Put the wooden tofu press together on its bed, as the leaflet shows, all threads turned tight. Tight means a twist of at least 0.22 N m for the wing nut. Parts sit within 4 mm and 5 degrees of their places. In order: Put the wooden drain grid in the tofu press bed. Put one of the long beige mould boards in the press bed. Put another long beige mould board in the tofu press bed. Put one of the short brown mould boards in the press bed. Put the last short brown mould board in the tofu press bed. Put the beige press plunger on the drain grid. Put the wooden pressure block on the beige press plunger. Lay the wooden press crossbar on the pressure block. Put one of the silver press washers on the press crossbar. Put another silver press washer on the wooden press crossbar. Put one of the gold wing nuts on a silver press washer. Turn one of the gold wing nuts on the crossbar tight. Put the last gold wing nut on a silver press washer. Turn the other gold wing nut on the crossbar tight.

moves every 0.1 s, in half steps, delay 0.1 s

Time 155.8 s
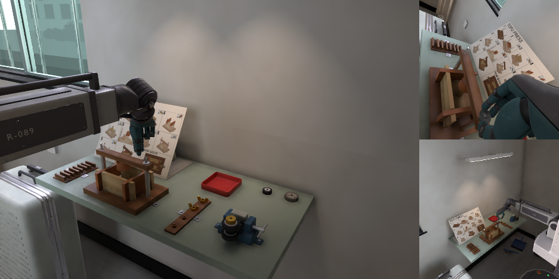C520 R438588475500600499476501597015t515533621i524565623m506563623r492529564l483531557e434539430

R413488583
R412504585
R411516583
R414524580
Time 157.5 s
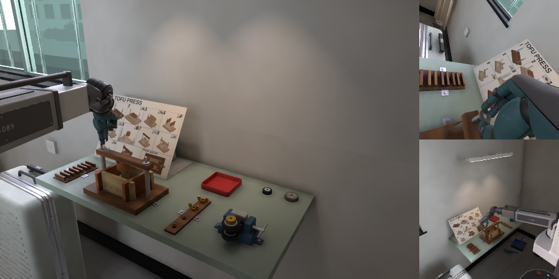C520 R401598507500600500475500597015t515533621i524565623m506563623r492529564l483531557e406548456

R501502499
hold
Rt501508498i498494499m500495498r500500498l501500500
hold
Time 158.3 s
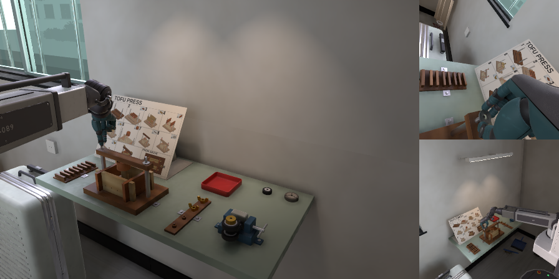C520 R400599507499600500475500597015t515532622i523564623m506562622r492529564l483531556e406548456

R503504500
hold
hold
hold
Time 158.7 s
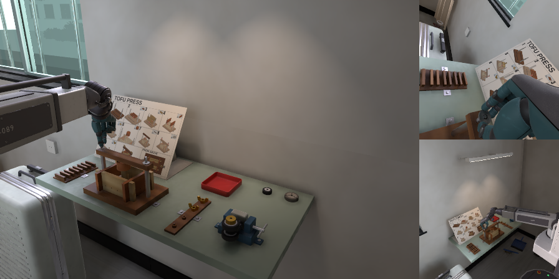C520 R400600507499600500475500597015t514532622i523564623m506561622r492529564l483531556e406549456

R503506500
R503516500
R503518500
R503516500
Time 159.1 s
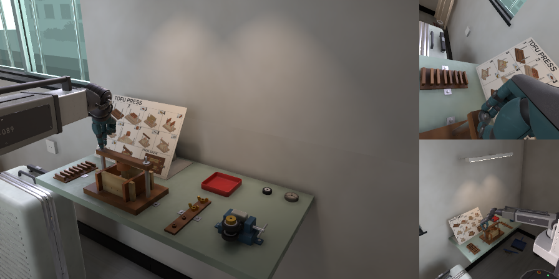C520 R400603507499600500475500597015t514532622i523564623m506561622r492529564l483531556e406551456

hold
hold
hold
Rt501508498i500495499m500497499r500500499
Rt500503500i500498500m500499500
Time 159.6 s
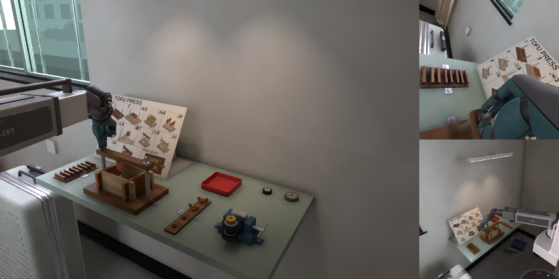C520 R400604507499600500475500597015t515532622i523564623m506561622r492529564l483531556e406552456

Rt500499500i500501500m500501500r499500500
Rr499500500
Rt500499500i499501500m500501500r500500499
Rt500499500m500501500r500500499
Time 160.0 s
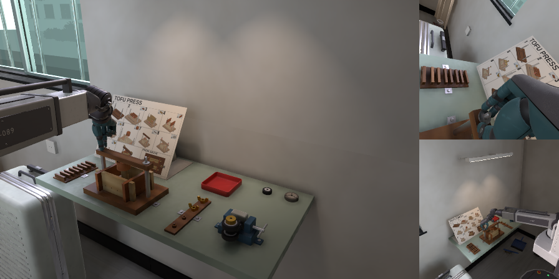C520 R400603507499600500475500597018t515531622i523565623m506563623r492529564l483531556e406552456

Rt500496500i500503500m500503500
Rt500492500i500507500m500508500r500500503l500499504
Rt500490500i501507500m500508500r500499505l500500505
Rt500490500i501504499r499501509l500500509
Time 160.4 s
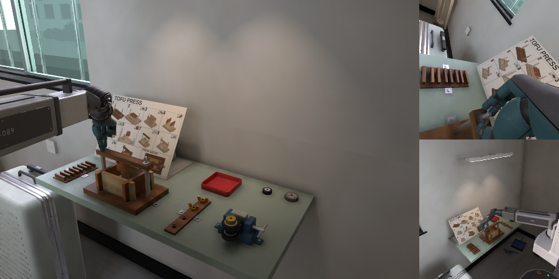C520 R400604507499600500475500597027t515527622i523570624m506568623r492528566l483531558e406552456

Rt501493500r499501506l500500506
Rt501498500l500500506
Rt500502500r500501503l500500504
Rt500504500r500501503l500500504
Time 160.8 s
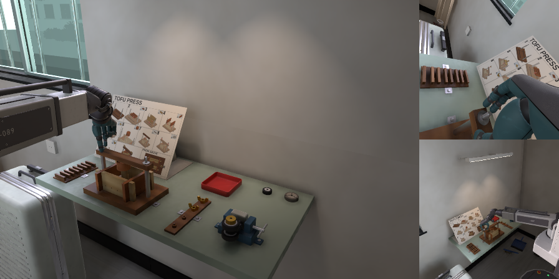C520 R400604507499600500475500597036t515521622i524572623m506572623r492530575l482530566e406552456

Rl500501502
Rr500501502l500501502
Rl500501502
Rr500501501l500501502
R501496499t500501500i500501500m501498500l500501502
R501470499t500502500i500498500
R503438500t500504499i499500500m500498499r500500499
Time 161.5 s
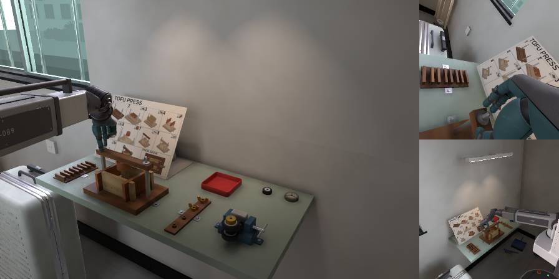C520 R400603507499600500475500597033t515523622i524573623m506571623r491531578l482532570e406550456

R506410500t500501500i500501500m500499500r499500500
R510394496i500499500r499500500
R531396486500506500500t500502500i500499500m500499500r500500499
R557414476500514500500t500500501i500501500m500500501r501500500
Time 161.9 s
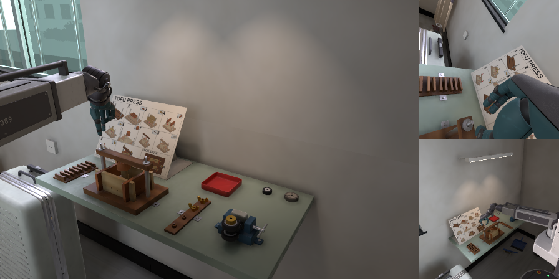C520 R402582506500600500476500597031t515525622i524572623m506570623r491531578l482532570e408532455

R583458462499522501500i500499500m500501500
R600506454499526501500t500503499i500499500m500499499r500500499
R604534453499526499500t500499500m500500499r500500499
R603546454499526499500t500499500i500499500
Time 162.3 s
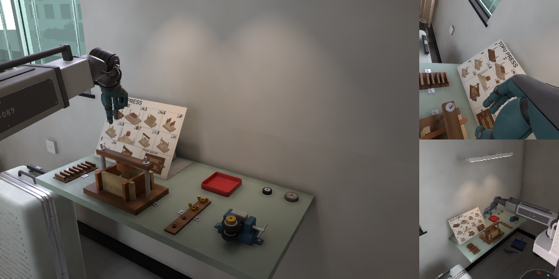C520 R420576497499600500493500600028t515527622i523571623m506569622r492532578l482532570e420530445

R601550453500526500500m500501501
R601550453500526500500
R601552453499526499500
R601552453499526499500
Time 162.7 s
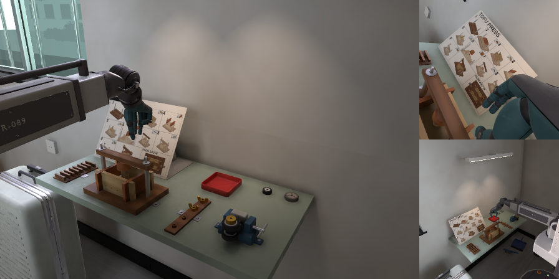C520 R444588486499600500515500599030t515525622i523570623m506570623r492532578l482532570e433539435

R603550454499526499500
R601550455499526499500
R600552454500526497500
R600554454500526497500
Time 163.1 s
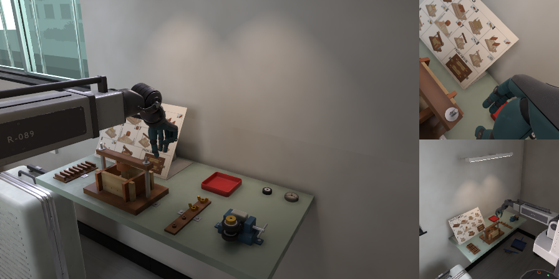C520 R463598477498600500531501595030t515525622i523570623m506570623r492532578l482532570e446548427

R593564458499524499500
R583576462499522499500
R563592473499518499500
R541600482499512499500
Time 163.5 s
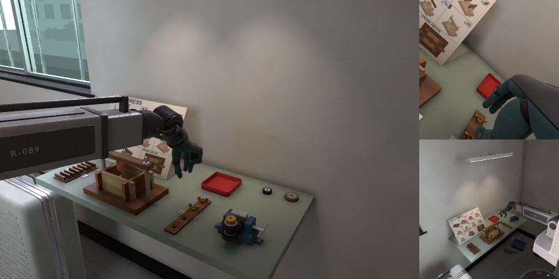C520 R482613467499600500548500588030t515525622i523570623m506570623r492532578l482532570e458562422

R521584491
R509560497
R503532500
hold
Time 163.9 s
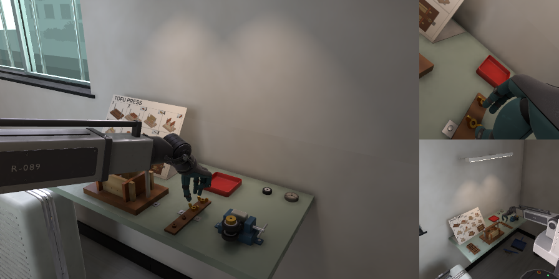C520 R486629466499600500551501586030t515525622i523570623m506570623r492532578l482532570e460573422

R500502500
hold
hold
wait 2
R500500503
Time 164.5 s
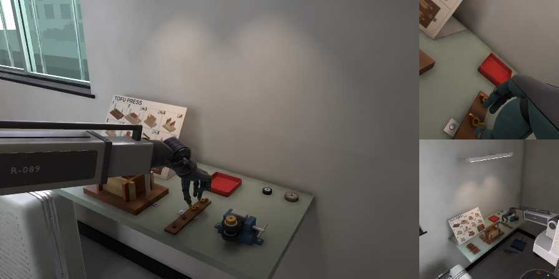C520 R486630466499600500551501586030t515525622i523570623m506570623r492532578l482532570e459573422

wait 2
R501500499
hold
R503508500
R501520501
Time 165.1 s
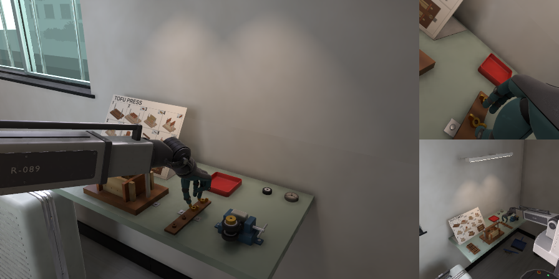C520 R486630466499600500551501586030t515525622i523570623m506570623r492532578l482532570e459574422

R501528501500502500500
R503528500
R504528501
R503528500
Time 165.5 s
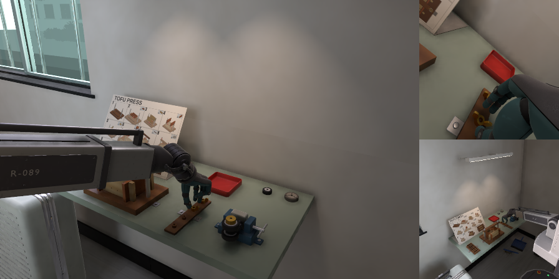C520 R487635466499600500551501586030t515525622i523570623m506570623r492532578l482532570e460579423

R503520500
R501508501
hold
hold
